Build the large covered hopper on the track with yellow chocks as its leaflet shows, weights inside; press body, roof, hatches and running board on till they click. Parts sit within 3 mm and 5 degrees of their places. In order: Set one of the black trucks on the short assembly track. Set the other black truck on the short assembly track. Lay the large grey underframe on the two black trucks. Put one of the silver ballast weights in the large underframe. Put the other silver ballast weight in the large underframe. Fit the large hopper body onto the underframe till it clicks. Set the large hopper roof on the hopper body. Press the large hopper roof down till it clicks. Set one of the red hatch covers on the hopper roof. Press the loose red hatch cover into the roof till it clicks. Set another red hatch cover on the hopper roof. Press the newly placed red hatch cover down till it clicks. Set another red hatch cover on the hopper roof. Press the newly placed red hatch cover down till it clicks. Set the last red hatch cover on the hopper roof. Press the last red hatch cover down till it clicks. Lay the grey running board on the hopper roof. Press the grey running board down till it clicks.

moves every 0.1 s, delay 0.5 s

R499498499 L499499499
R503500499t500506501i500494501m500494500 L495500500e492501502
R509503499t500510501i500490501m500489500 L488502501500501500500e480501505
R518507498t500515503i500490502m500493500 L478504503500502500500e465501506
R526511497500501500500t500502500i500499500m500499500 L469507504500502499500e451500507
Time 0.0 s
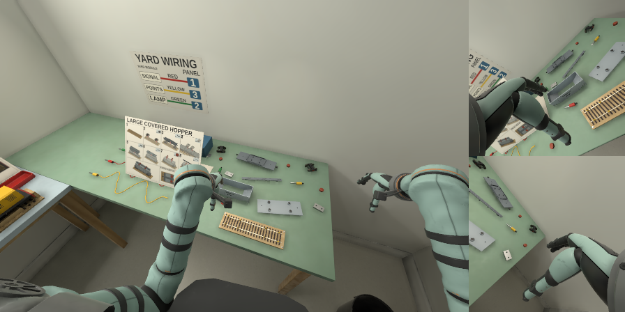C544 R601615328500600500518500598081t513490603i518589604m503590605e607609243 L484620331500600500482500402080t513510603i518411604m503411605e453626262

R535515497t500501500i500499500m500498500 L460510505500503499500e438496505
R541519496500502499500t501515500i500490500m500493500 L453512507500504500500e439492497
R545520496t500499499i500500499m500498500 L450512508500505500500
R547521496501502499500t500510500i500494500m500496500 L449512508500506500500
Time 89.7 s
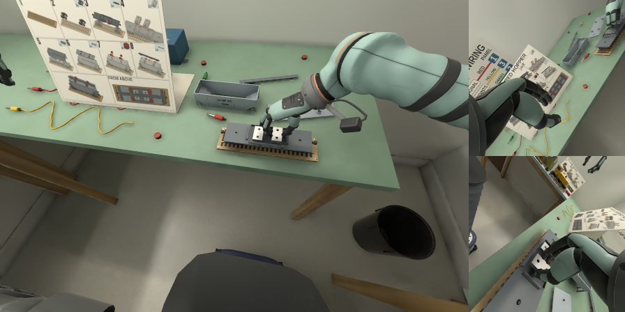C560 R520586316498600501401498515019t512522604i518553605m504553605e605550274 L403539307500600500459500409028t513482605i517440605m504440606e365549246

hold
Rt501513497i499493498m500495498
R501498499t500504499i500498499m500498499
Rt500499500i500501500m500501500
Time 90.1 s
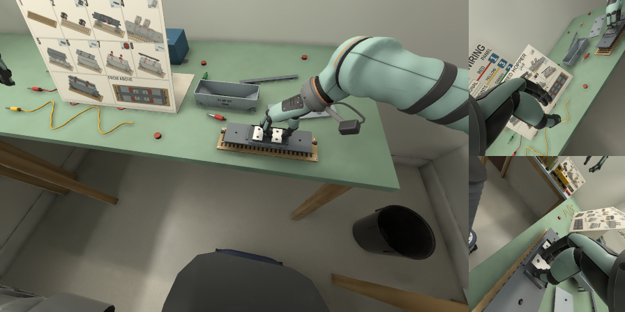C560 R520587315498600501401498515019t513521604i518553605m504553605e605551274 L403539307500600500459500409028t513482605i517440605m504440606e365549246

R502497499t500499500i500501500m500501500
R502495498t500498500i500502500m500502500
R502494498t500498500i500502500m500502500 L501498498
R501491499t500497500i500503500m500503500
R500488499t500499500i500503500m500505500
R500491499i500503500
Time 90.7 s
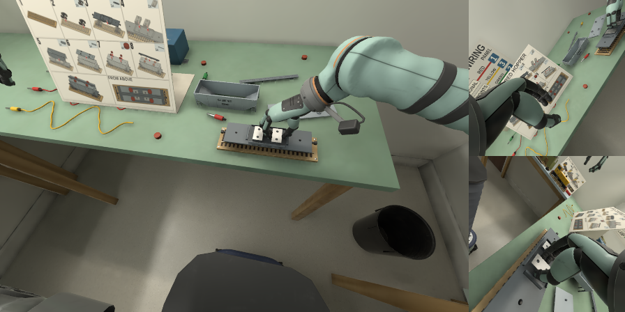C560 R520587315498600501401498515022t512520604i518554605m504554605e605550274 L403539307500600500459500409028t513482605i517440605m504440606e365549246

Rt500501500
hold
hold
R504493498500501500500 L506502502t500505500i500495500m499495500
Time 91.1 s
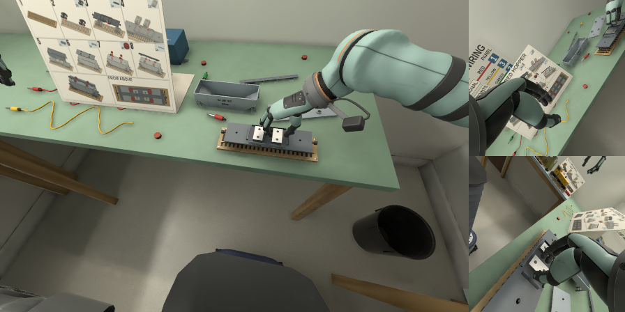C560 R520584315498600501401498515027t512518604i518557605m504557606e605549274 L404539307500600500458500409028t513482605i517440605m504440606e365549246

R509488497500503500500 L512507507t500510500i500489500m499489500
R518485494500506500500 L518512512t500515500i500484500m500484500e503502511
R529484491500509500500 L525517516t500518500i500482500m500482500e504504515
R538482489500512500500 L531521521t500519499i500482499m500482499
R543481487499515500500 L535525524
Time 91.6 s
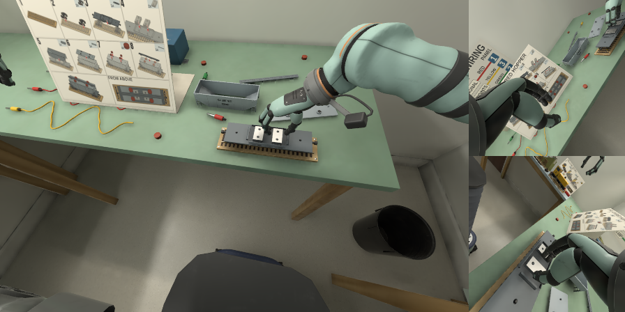C560 R520583315498600501401498515029t512518604i518559605m504560606e605548274 L404539307500600500459500409028t513482605i517440605m504440606e365549246

R545480487499517500500 L537526525
R545480487499517500500 L538525525m500497500e508484520
R543480487499517500500 L539524525e509477523
R542481487499518499500 L538523524e511478526
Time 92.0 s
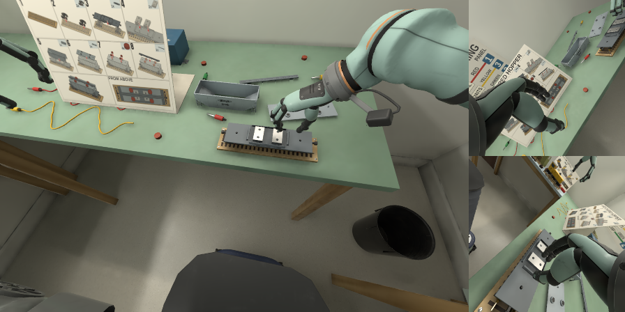C560 R530576313499600502403498526029t512518604i518559605m504560606e615542265 L413546314500600500459500409064t513498605i517422606m503422606e367550252

R541483488499518499500 L535520523501499499500
R540481489500517500500 L533514521502498499500e518517539
R539483488500517500500 L533514518501497498500
R539482489499517499500 L531512517501497499500
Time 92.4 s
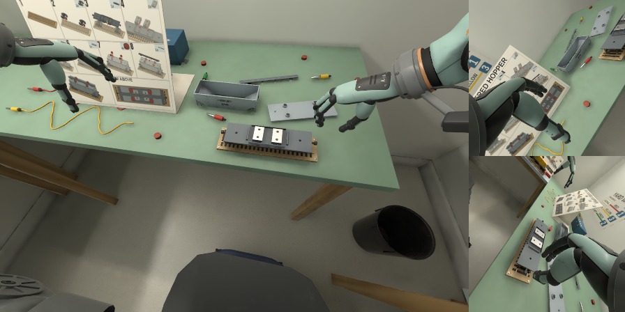C560 R547569309499600502412498547029t512518604i518559605m504560606e623536251 L426557324499600499459499409080t513509604i517413605m503413605e368545258

R539481489499518499500 L529509515501497500500
R540482488500518500500 L528507514501496499500
R541482487500517500500 L529507514501496499500
R541481487499517499500 L531508515501496500500
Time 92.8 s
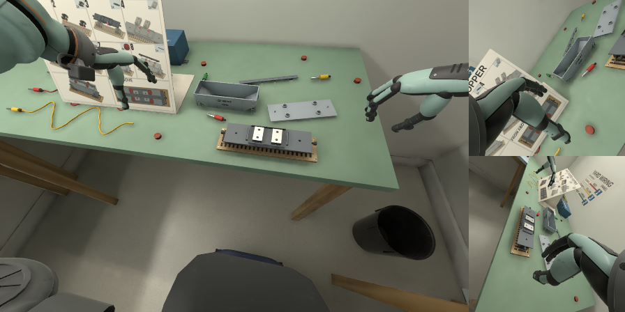C560 R565562304499600502427498569029t512518604i518559605m504560606e629527232 L442566335499600499460499408080t513509604i517413605m503412605e374541271

R543481488499517499500 L535508517501495500500
R543481488500517500500 L537507518501494499500
R541482487500516500500 L539506518501494499500
R537483488499514499500 L539506517501495500500
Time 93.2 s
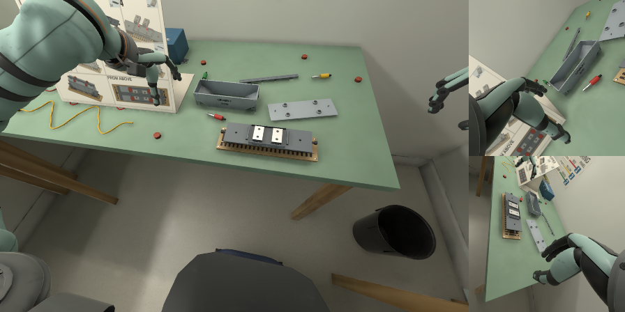C560 R582554299500600501448499586029t512518604i518559605m504560606e628519214 L454571342500600499465499406080t513509604i517413605m503412605e384549285

R531485490499511499500 L535505515501496500500
R525488492500508500500 L528504512501497499500
R517491494500505500500e501502499 L519502508501498499500
R510493496500503499500 L512501505501498500500
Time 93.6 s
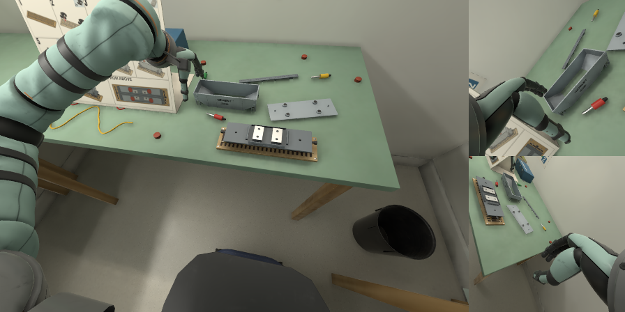C560 R601546294500600501472499596029t512518604i518559605m504560606e625514201 L469575350500600499472499404080t513509604i517413605m503412605e398554297

R504495498500502499500 L506500502
hold
R499498499
hold
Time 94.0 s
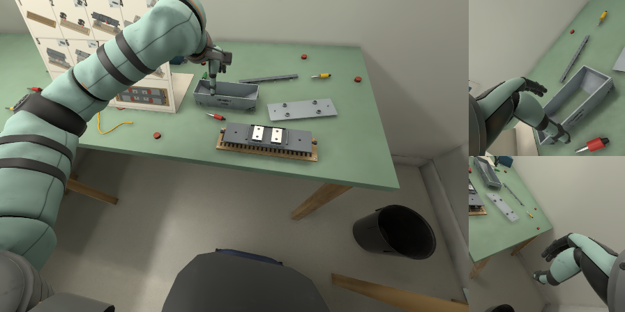C560 R615540290499600500489500599029t512518604i518559605m504560606e622512195 L484578357500600499478499402080t513509604i517413605m503412605e413556305

L499498499
hold
R498499499 L498498500
R497499499
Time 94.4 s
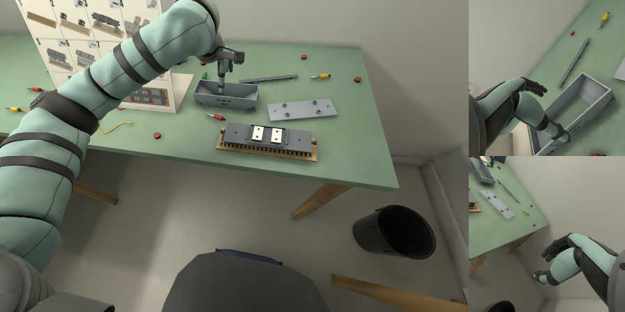C560 R619539289500600500493500600029t512518604i518559605m504560606e622512195 L488579359499600500480500402080t513509604i517413605m503412605e417556307

hold
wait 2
L499502499
L498506499
L499510499
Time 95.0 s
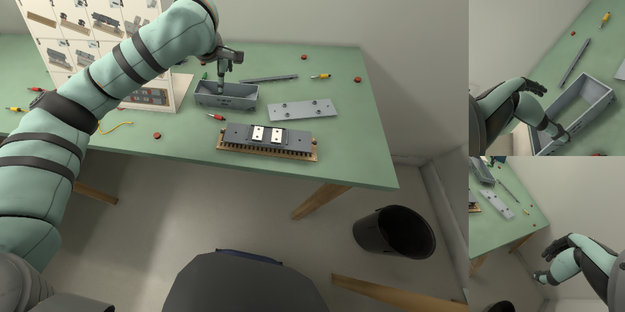C560 R618539289500600500493500600029t512518604i518559605m504560606e622512195 L487579359500600500480500402080t513509604i517413605m503412605e417556307

L499512499
L499514499
L499514499
L499511499
L499507499
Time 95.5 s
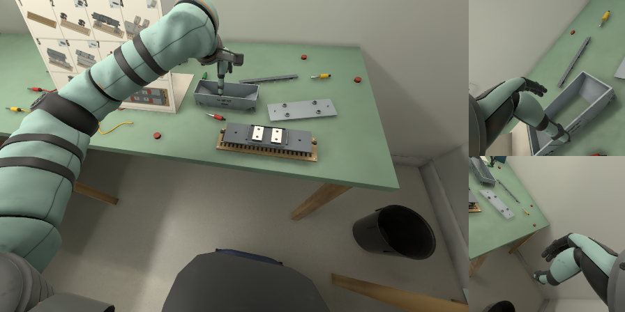C560 R618539289500600500493500600029t512518604i518559605m504560606e622512195 L487581359499600500480500402080t513509604i517413605m503412605e416557306

L499502499
hold
hold
Lt500493501i500508501m500505500
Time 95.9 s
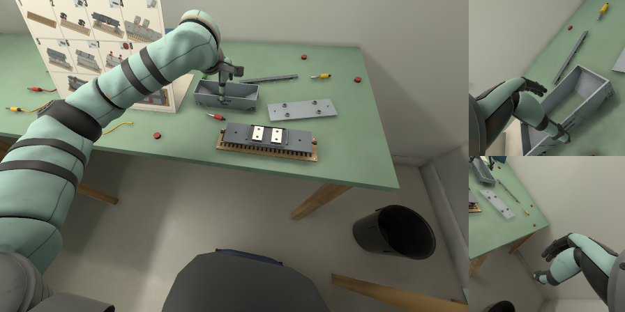C560 R618539289500600500493500600029t512518604i518559605m504560606e622512195 L487588359499600500480500402080t513509604i517413605m503412605e416562305

hold
Lt500493500m500505500
Lt500496500i500504500m500505500
Lt500496500i500504500m500505500
Lt500495500i500504500m500505500
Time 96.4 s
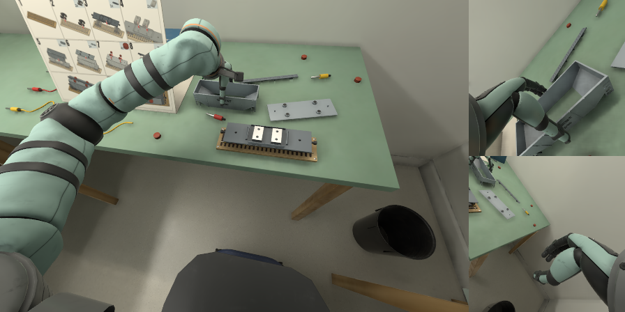C560 R618539289500600500493500600029t512518604i518559605m504560606e622512195 L487589359499600500480500402080t513509604i517413605m503412605e416562305

Li500504500m500505500
Lt500501500i500504500m500505500
Li500499500m500505500
Lt500498500i501500500m500500501
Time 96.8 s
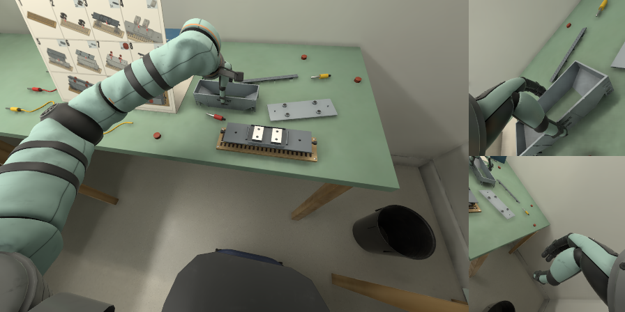C560 R618539289500600500493500600029t512518604i518559605m504560606e622512195 L487589359499600500480500402069t513501605i517421606m503418605e416562305

Lt501483500i500508500m500502500
Lt501469497i500517499m500507499
Lt502463494i499523498m500512498
hold
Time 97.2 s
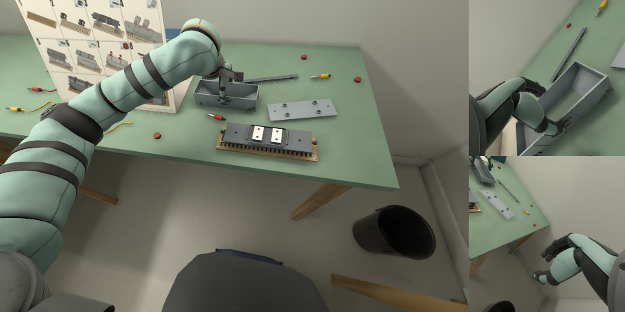C560 R618539289500600500493500600029t512518604i518559605m504560606e622512195 L487589359499600500480500402062t513499604i517424605m503424605e416562305

Lt502465493i499525497m500514498
hold
L499495499
L499489499
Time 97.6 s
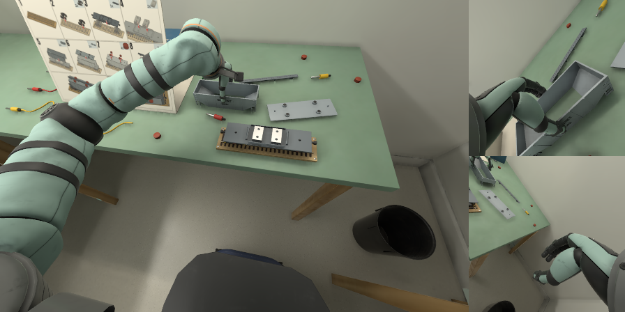C560 R618539289500600500493500600029t512518604i518559605m504560606e622512195 L487589359499600500480500402059t513496605i518425605m503424605e416562305

L500481498
R499498499 L501473497
L504466491
L508462483500499500500e509482505
L514465475e511481506
L520473467
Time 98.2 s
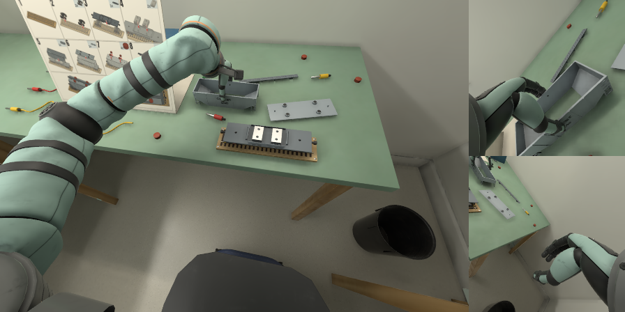C560 R618539289500600500493500600029t512518604i518559605m504560606e622512195 L487587359500600500480500402058t513495605i517425605m503425605e416561305

L523483462
L524489459500499500500
L525495458
L525499458499499500500
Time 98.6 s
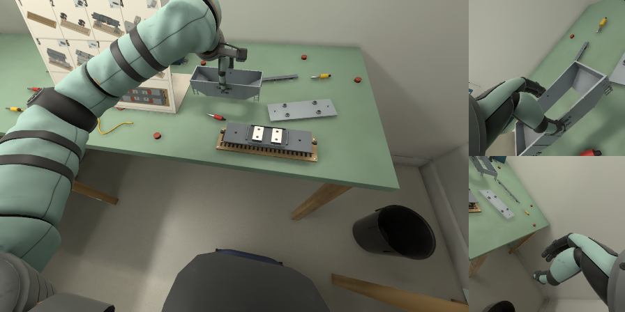C560 R618539290500600500493500600029t512518604i518559605m504560606e622512195 L490573354500600501481500402058t513495605i517425605m503425605e419552308

L523502460
L521505464e524492502
L517509471
L512512479
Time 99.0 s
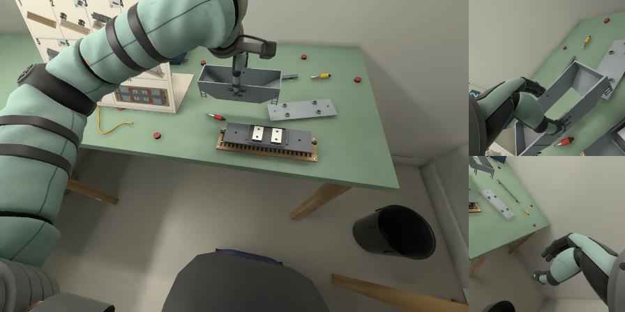C560 R618539289500600500493500600029t512518604i518559605m504560606e622512195 L501566338500600501482501402058t513495605i517425605m503425605e426543310

L506512486
L502510494
L500507498
hold
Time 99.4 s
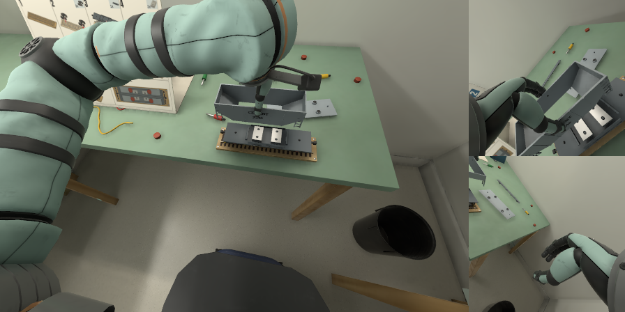C560 R618539290500600500493500600029t512518604i518559605m504560606e622512195 L510568323499600501482501402058t513495605i517425605m503425605e433538312

hold
L499498499
hold
L498500499
